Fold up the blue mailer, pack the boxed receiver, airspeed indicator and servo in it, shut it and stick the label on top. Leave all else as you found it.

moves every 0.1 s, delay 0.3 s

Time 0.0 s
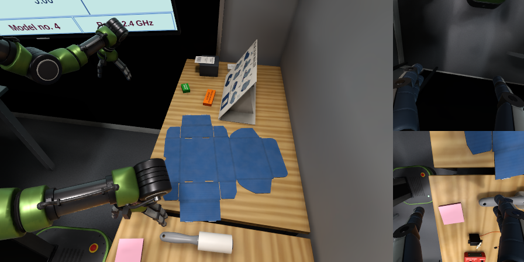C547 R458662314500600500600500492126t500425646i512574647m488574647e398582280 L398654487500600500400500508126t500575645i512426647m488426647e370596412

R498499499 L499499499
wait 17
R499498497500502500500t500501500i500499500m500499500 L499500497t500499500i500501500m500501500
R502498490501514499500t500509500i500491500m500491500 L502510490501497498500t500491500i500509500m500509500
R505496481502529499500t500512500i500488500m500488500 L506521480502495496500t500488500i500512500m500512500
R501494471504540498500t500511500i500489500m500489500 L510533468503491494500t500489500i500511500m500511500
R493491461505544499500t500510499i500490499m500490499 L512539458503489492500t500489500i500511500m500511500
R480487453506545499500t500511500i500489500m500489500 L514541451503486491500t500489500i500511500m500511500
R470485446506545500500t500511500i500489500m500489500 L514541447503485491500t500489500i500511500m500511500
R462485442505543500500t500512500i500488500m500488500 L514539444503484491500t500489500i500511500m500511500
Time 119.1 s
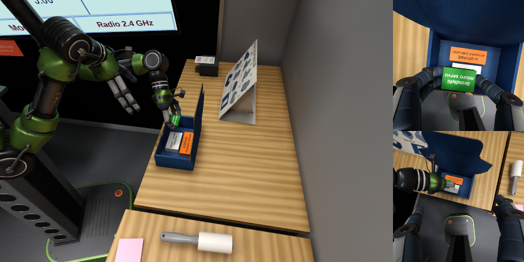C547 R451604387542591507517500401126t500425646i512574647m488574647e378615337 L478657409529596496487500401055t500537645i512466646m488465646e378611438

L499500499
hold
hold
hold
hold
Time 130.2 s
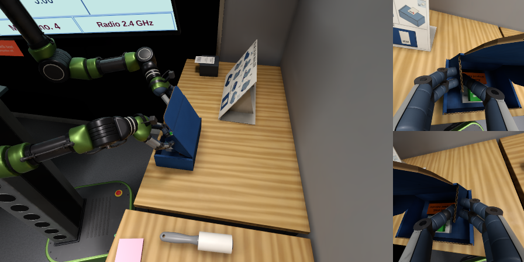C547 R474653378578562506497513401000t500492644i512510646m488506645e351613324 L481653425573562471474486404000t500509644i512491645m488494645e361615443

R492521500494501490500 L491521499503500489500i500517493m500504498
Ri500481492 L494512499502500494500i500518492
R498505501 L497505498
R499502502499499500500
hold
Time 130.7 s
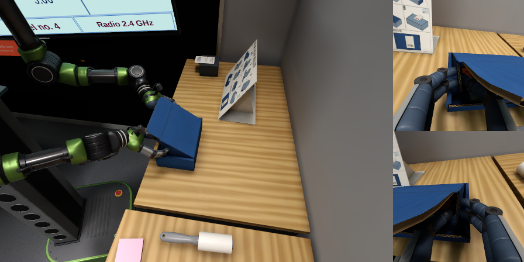C547 R470663378589546499497504400000t500492644i512509646m488506645e348612320 L478662426585546474473497404000t500509644i512491646m488495644e353616441

Ri500483493
hold
Lt500494497i500509497m500502499
Lt500499500i500501500m500500501
Lt500502500i500499500m500498500
Lt500503500i500498500m500497500
Ri500482492m500494497 Lt500504500i500498499m500496499
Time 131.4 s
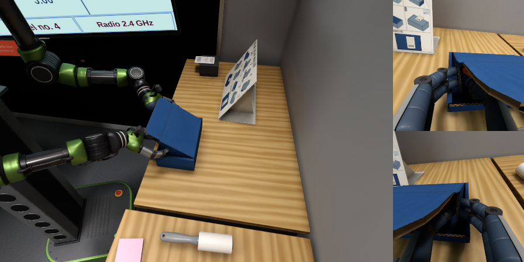C547 R470663378589545498496503400000t500492644i512509646m488506645e349612320 L477663426586545475473497404000t500509644i512490646m488494645e353616441

Lt500509500i500494499m500490500
Lt500516501i500485500m500479501
Lt500515501i500484499m500480501
Lt500510501i500486500m500483501
Rt500513493i500485494 Li500493500m500490501
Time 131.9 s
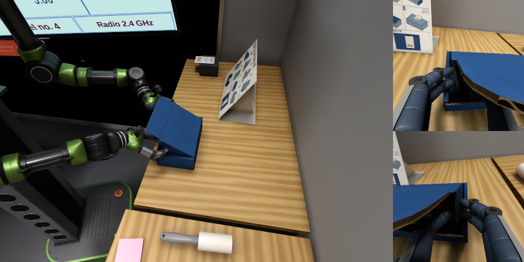C547 R470663378589545498497503400000t500492644i512508645m488506645e349612320 L477663426585546474473497404020t500518644i512479646m488483645e353616441

Li500501501
Lt500501500i500504500m500499500
L494496501i500505500m500505500
L484491504i500503500m500506500
L471483508500501501500i500503500
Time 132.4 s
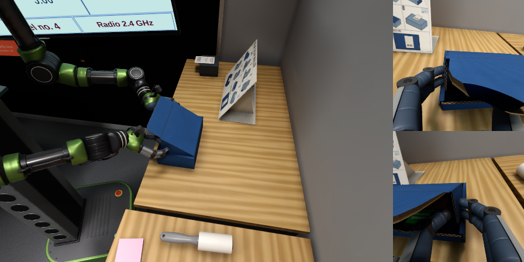C547 R470663378589545499497503400000t500492644i512507645m488507645e349612320 L477663426585546474472498404044t500528645i512468646m488466647e353616441

L460474513499502504500i500503500
L456463517499503508500
L457454520499504514500i500501500
L466447512499506519500
L478443495499507522500i500499500
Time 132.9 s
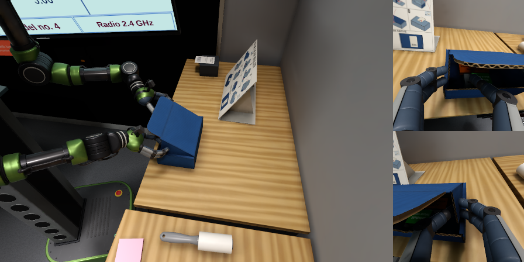C547 R470663378589545499497503400000t500492644i512506645m488507645e349612320 L468657429584547473471496404040t500529645i512472646m488471647e346615440

L492444475499508524500
L502448459499508524500
L511461447499508523500
L518478439499507520500
L522494436498506517500
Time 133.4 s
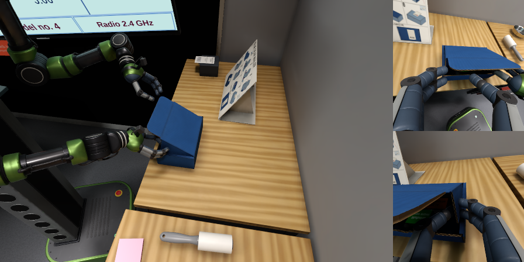C547 R470663378589545499497503400000t500492644i512506645m488507645e349612320 L458637428565568466466487407040t500529645i512472646m488472647e344615439

L521506437498505514500
L513515448498504511500
L502522466
R499500500 L495521483
L493515494500500501500
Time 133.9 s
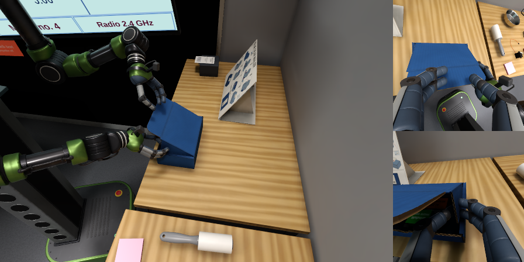C547 R470663378589545499497503400000t500491644i512506645m488507645e349612320 L465632402541582460462475411040t500529645i512472646m488472647e365614441

hold
L498502500500500500500
hold
hold
Rt500511495i500490496m500495499
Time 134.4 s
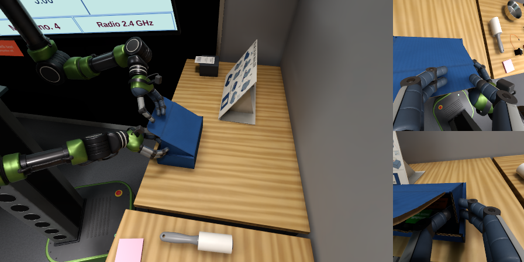C547 R470663378589545499497503400000t500491644i512506645m488507645e349612320 L463638397538583460462474411040t500529645i512472646m488472647e364615440

Rt500504499i500496499m500498500
Rt500499500i500501500m500501500
Rt500498500i500502500m500502500
Rt500497499i500503499m500503499
Rt500496500i500504500m500505500
Rt500487500i500514500m500515500
Rt500480501i500522501m500524501
Rt500474501i500527501m500531500
Rt500473501i500528501m500529501
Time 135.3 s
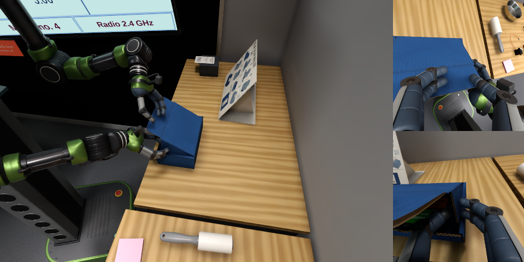C547 R470663378589546499497503400007t500487645i512510645m488510645e349612320 L463638397538583459462474411040t500529645i512472646m488472647e364615440

Rt500481500m500518500
Ri500512500m500509500
hold
hold
hold
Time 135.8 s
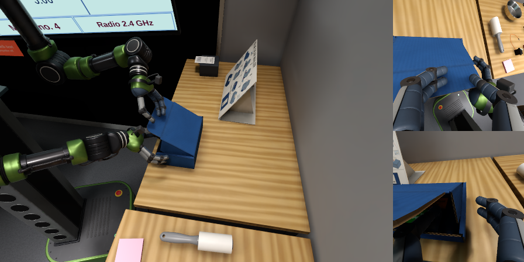C547 R470663378589546499497503400075t500453646i512545647m488546647e349612320 L463638397538583460462474411040t500529645i512472646m488472647e364615440

hold
R497499500
R489494500
R479489499500499500500
R468481493501498502500
R463477483501495505500 L498500500
R471475470502492509500 L494507505500501500500
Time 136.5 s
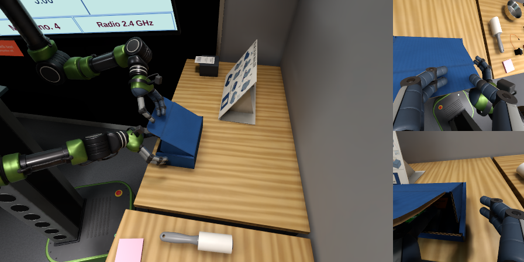C547 R469663378589546499497503400080t500451646i512548647m488548646e347612318 L463638397538583459462474411040t500529645i512472646m488472647e364615440

R484475461504489511500 L489515510
R504476462505486513500 L485526512500501500500
R522478467506484514500 L482533510500501500500
R536481472506483515500 L482539507
R544484474506483517500 L483542504m500498501
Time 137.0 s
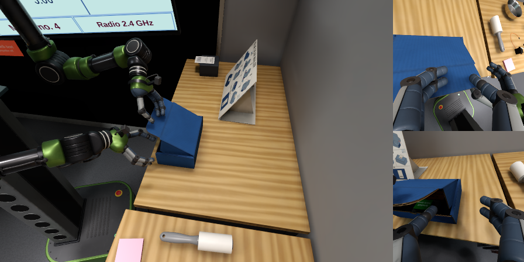C547 R458655369583555508506506400080t500451646i512548647m488548646e332607322 L461640399538583459461474411039t500529645i512472646m488473646e362615441

R549487484505483517500 L487540502
R553490497504483517500 L489535501m500497501
R553495517504484516500 L493523500
R552498533504486515500 L495513500
R551501544504487513500 Lm500498500
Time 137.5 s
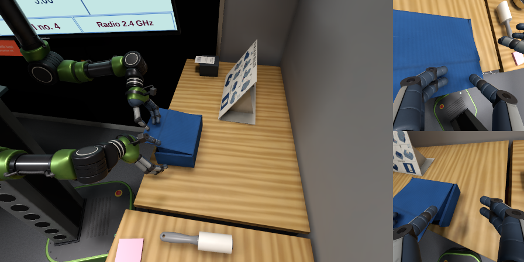C547 R471648360568567529525517405080t500451646i512548647m488548646e351614334 L456655401538583459461474412039t500529645i512472646m488473647e355615441

R550502549504488512500 L498501501
R547504552503488511500
R543506555503489511500
R532511559503490510500
R521516562503492508500
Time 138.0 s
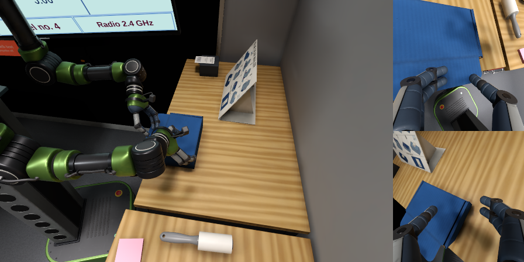C547 R492648371545577546539529413080t500451646i512548647m488548646e387614332 L454661401538583459461474412040t500529645i512472646m488472647e354615441

R509522561502494506500
R502524556502495504500
R495525543501497503500
R490524528501498502500
R489518514 Lm500499500
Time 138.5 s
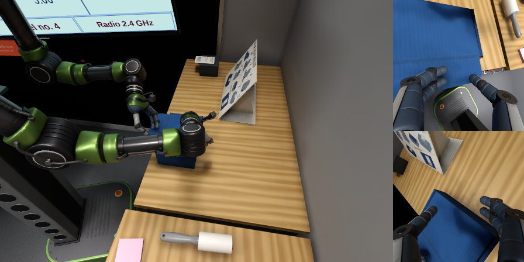C547 R506655398527580554546539420080t500451646i512548647m488548646e415604340 L454661402538583459461474412040t500529645i512472646m488472647e353615441

hold
R495504501
hold
hold
hold
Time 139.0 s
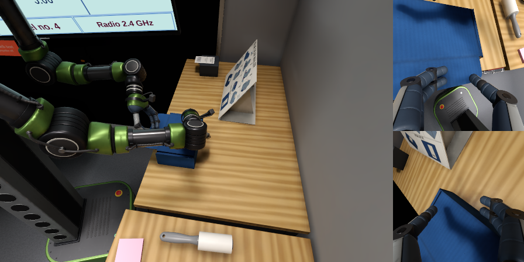C547 R503663407524580556547541422080t500451646i512548647m488548646e417602343 L454661402538583459461474412040t500529645i512472646m488471647e353615441

R498500501 L491507501499500494500m500501500
R496500501 L483514503498500488500
R494500501 L476520504497500483500
R493500501 L474522505497499481500
L479522504497499479500
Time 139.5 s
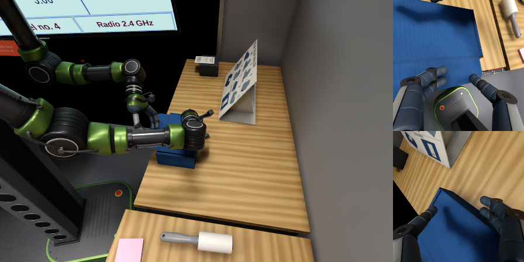C547 R503663407524580556547541422080t500451646i512548647m488548646e416602343 L452662402542581458459475412040t500529645i512472646m488472646e350616441

L486522503497500477500
L494520502496500476500m500498501
L499519501496500475500
L501519500496499475500m500496501
L503519499496499474500
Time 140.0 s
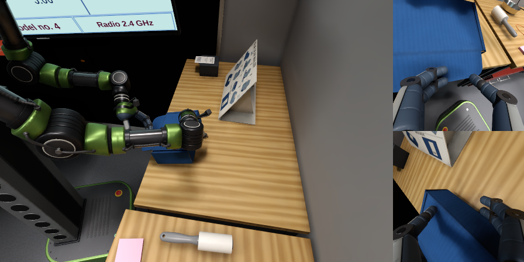C547 R501663408524579556547541422080t500450645i512548647m488548646e415603343 L446670403563563454453484413039t500529645i512472646m488474646e336614440

Rt500501500 L504520499496500474500m500495502
L507518499496500475500m500494502
L510507499497500479500m500499500
L513496498498500485500m500501499
L513482498i500498501m500502499
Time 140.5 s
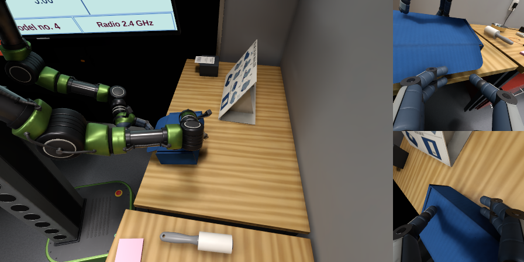C547 R501663408524580556547541422080t500451645i512548647m488549646e415603343 L447677403581534451450496414040t500529645i512473646m488470647e337615440

Rm500497500 L512474497
L513468497500500500500i500496502
Rm500490501 L515468497i500494502
Rm500487501 L521470497501500505500
Rt500501500i500499500m500492502 L525475496502501510500i500492502m500498501
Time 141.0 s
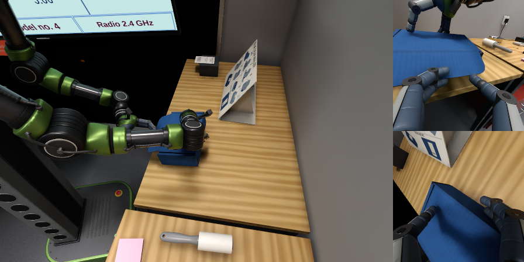C547 R502663408524579556547540422084t500451645i512548647m488556646e415603343 L451673403584522451450500414037t500529645i512476645m488473646e340615440

Rt500506500i500496500m500490502 L526480495503501516500i500491503m500497501
Rt500511500i500493500m500485502 L525484495504502520500i500489504m500495502
Rt500515499i500490500m500478503 L523487495505502523500i500487505
Rt500510500i500493500m500481503 L517490496505502525500i500484506m500495501
Rt500502500i500499500m500487501 L511492498505501525500i500485504m500498500
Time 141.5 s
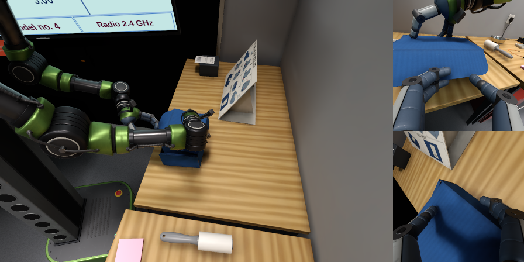C547 R503663407523579557549541424086t500452645i512546647m488564644e418602343 L456664402581534453452494413035t500529645i512479643m488475646e338615440

Rt500496501i500503500m500492501 L509492499505501524500
Rt500495500i500505500m500495500 L507494499503501518500m500501499
Rt500494500i500505500m500496500 Lm500502499
R498500500499500500500i500504500m500498500
Rt500495500i500503500 L501498500501500501500i500494501
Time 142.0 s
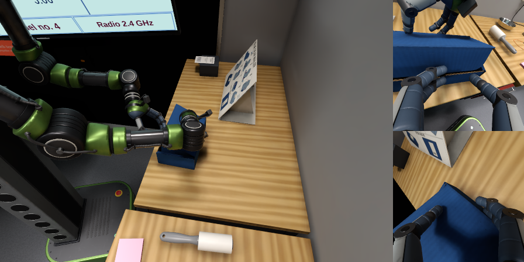C547 R502663408524579556547541422071t500460645i512541647m488554647e415603343 L462661401563563455454484413042t500529645i512470648m488470647e349616441

Ri500503500m500499500 Li500494500m500501500
Li500495500
R498499500t500498500 Li500496500
Rt500498500
R498500500500501500500i500501500 L503499501500501501500i500497500
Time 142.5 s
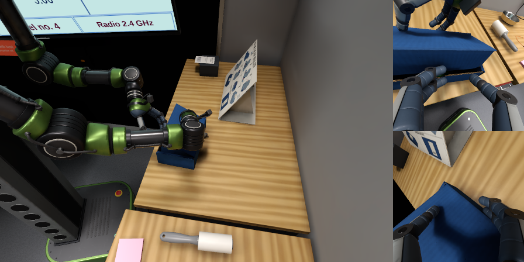C547 R501663408524579556547541422078t500455645i512546647m488554647e415603343 L462661401561565455454483413042t500529645i512469648m488472647e350616441

R500505498500504500500t500497500i500502500m500498500 L506502503501504504500
R501508497500506500500t500496500i500503500m500496500 L508503504501506508500i500498500
R501509497t500496500 L507502503502505509500
R500508498499504501500m500496500 L506500502501503508500
R499507499m500496500 L503500501i500496501
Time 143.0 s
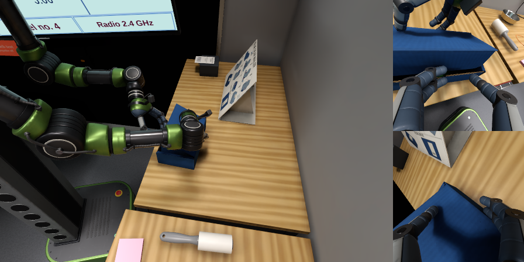C547 R502664408525579556546541421082t500452645i512548647m488554647e415603343 L462662401559567454453482414040t500529645i512471647m488472647e352616441

R498507500 L501500501
R497508500t500502501m500497500 L498503501i500495501
R497509500 L496506501
R497510500t500504501 L496507502
R498510501499500500500t500503501 L494504502
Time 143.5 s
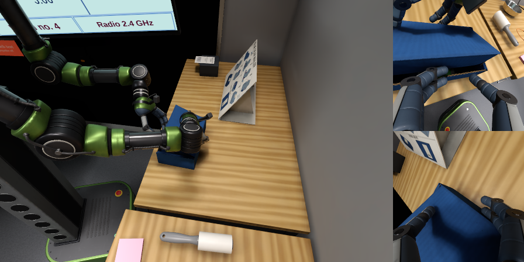C547 R503666407527579555543541419087t500446645i512549647m488550646e415603343 L463663402551572453451479415040t500529645i512472646m488472647e358615441

R498510501t500506501i500498500m500496501 L489496503i500496501
R498510501t500510501i500495500m500494501 L485485503
R498509501t500514500i500492500m500491500 L487469503
R498507501t500513500i500493500m500491500 L495459502502500501500i500499500
R498504500i500495500 L511457502505498503500i500503499
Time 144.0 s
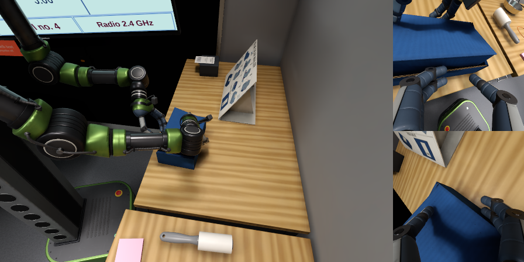C547 R503668407526579555543542420088t500444645i512549647m488550646e416603343 L461665402551572453451479415041t500529645i512470647m488472647e356615441

Ri500497500m500493500 L527464501509495506500
Rt500505500i500499500m500494500 L543476501512493509500
Rt500504500i500501500m500495500 L549490501514492512500i500502500
Rt500503500i500502500m500496500 L543506502513493512500
Rt500503500m500497500 L530520503511494511500
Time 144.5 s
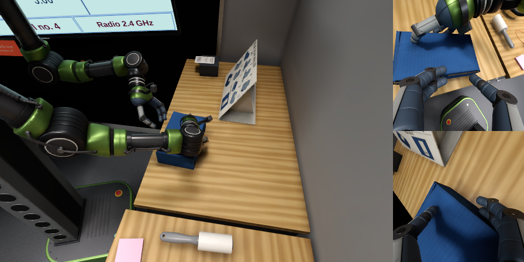C547 R503669407527579555543541420075t500452645i512541647m488546646e417602343 L465650403549578461456484412040t500529645i512471646m488472647e360615441

Rt500503501i500502500 L512531503508496509500
R498500501t500503501 L500535503505498507500
R500494500 L494532503
R502486500t500502500i500501500m500498500 L494525502501500503500
R504477499i500504500m500501500 L496515501
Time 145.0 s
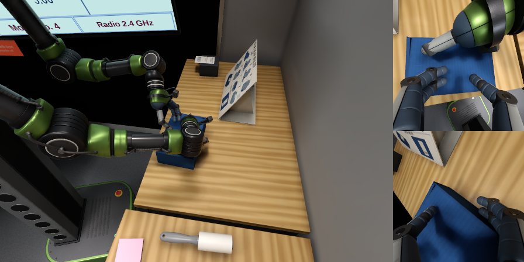C547 R503670406526579555543541420077t500450645i512542647m488545646e416602343 L477656404540589476464491407040t500529645i512472647m488472647e374612439

R505472499t500496500i500507500m500506500
R504472498m500506500 L498498500
R503474499t500497500m500504500 L498491500
R502478499 L498481500
R501482500 L499476500
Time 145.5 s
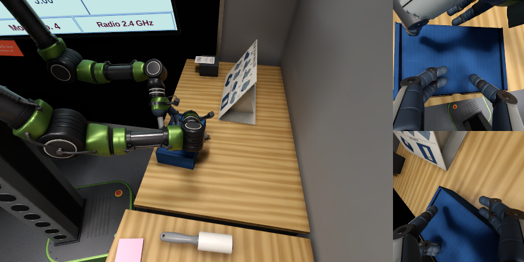C547 R504663406526580554542541419080t500451646i512547647m488548646e415603343 L476664405536590478465491407039t500529645i512472647m488473646e375612439

R500488500 L499480500
hold
hold
hold
hold
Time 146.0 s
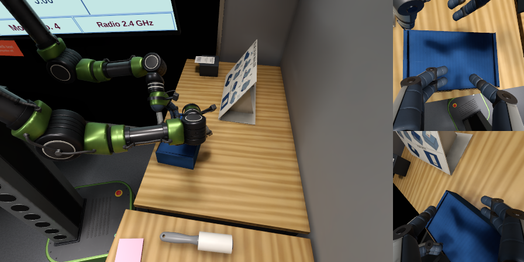C547 R505655406526580554542541419084t500449646i512550647m488550646e415604342 L475657405536590478465491407040t500529645i512472647m488472647e375612439

R503498492504508504500t500506500i500495500m500494500 L501500515503501498500t500496500i500505500m500505500
R507496484508516508500t500512500i500489500m500488500 L502501531506502497500
R511495477511522511500t500512500i500488500m500488500 L504501548510503495500t500500501i500501500m500501500
R512494475512524513500t500512500i500488500m500488500 L504501558513504493500t500495499i500504499m500503499
R513494475512524513500t500512500i500488500m500488500 L505500566515505492500t500498500i500501500m500501500
R512494476512523512500t500512500i500488500m500488500 L505499569516505492500t500495498i500504499m500504499
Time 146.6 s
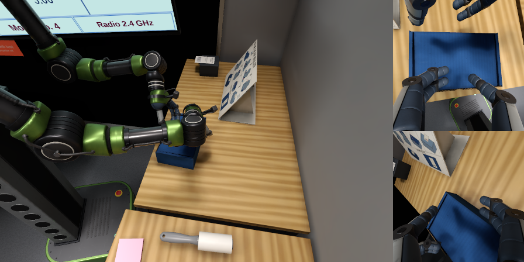C547 R506655404527579555536545418074t500454646i512545647m488545646e413604341 L476657409537590479464494407034t500526645i512475647m488475647e375612440

R508495483509517509500t500512500i500488500m500488500 L505499571517505492500t500492497i500507498m500507498
Rt500512500i500487500m500488500 L505499571518505492500t500501501i500500501m500500501
Rt500503499i500497499m500498499 L504501570518505491500i500498501m500498501
R500499499t500509497i500493498m500494498 L504502570518505491500
Rt500502500i500498500m500499500 L504505570518505491500
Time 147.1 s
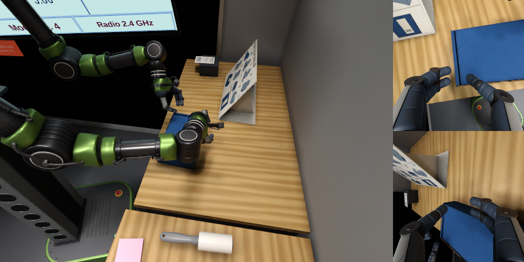C547 R511653395532575558501561421038t500472646i512528647m488527647e409607337 L479657435546588494458516411025t500521644i512479646m488479645e375612444

Rt500508498i500494499m500494499 L504507570519505491500i500499500
Rt500511497i500491498m500491498 L504509570519505491500
Rt500499500i500500501m500501500 L503510570519506491500
Rt500502500i500497500m500498500 L503510569519506491500
Rt500493503i500503502m500503502 L502511569520506491500
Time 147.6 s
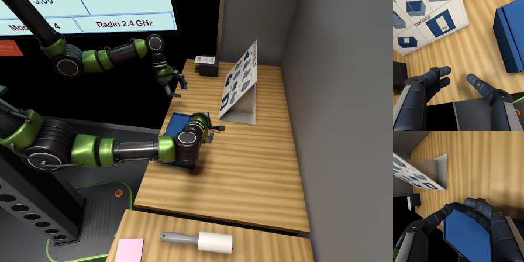C547 R512653394533574558497563422021t500482644i512519646m488520646e408607337 L482659464558581511456542421029t500524646i512478647m488478646e375612448

L501510570520505491500
L501510570520505491500
L500509570520505491500
Ri500501500 L501508570521506491500
L501507571521506490500
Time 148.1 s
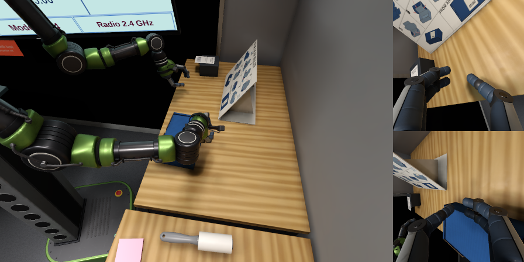C547 R512653394533574558497563422018t500483645i512517647m488518646e408607337 L485663493569568525457567439030t500524646i512477647m488478646e375612452

L501507570520506490500
L501507570520505491500
L502506568519505491500
L506505560517504492500
L510503548514503494500
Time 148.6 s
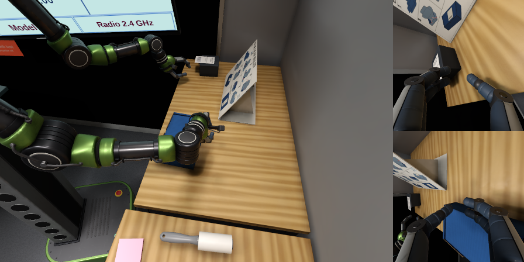C547 R512653394533574558497563422020t500481646i512518647m488518646e408607337 L486667525581547535464587467030t500524646i512477647m488478646e379609462

L509501530509502496500
hold
hold
hold
L499498500
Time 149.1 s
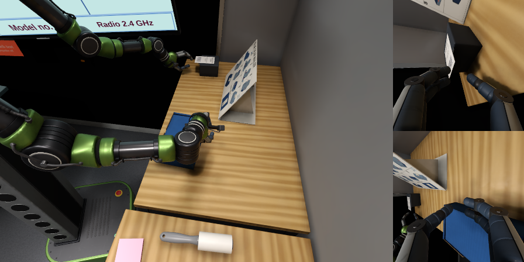C547 R512653394533574558497563422020t500481646i512518647m488518646e408607337 L490668545587532538471595486030t500524646i512477647m488478646e386603472

hold
hold
L506499501t500494500i500505500m500505500
L513498502
L519497503500501500500t500494500i500505500
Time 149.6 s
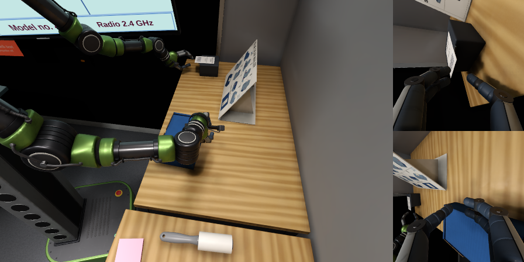C547 R512653394533574558497563422020t500481646i512518647m488518646e408607337 L490668546587531539472595487030t500524646i512477647m488478646e387602473

L520497503t500494500i500505500m500505500
L519497503t500494500i500505500m500505500
L515498502t500494500i500505500m500505500
L510498500t500494500i500505500m500505500
L504498499t500494500i500505500m500505500
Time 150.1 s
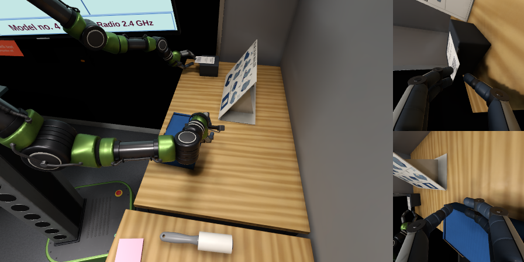C547 R512653394533574558497563422020t500481646i512518647m488518646e408607337 L495668548587531538472595487018t500517646i512483647m488483646e392598477

Lt500494500i500505500m500505500
L499498499t500495500i500505500m500505500
Li500505500m500505500
Lt500497498i500502499m500502499
Lt500493496i500504498m500504498
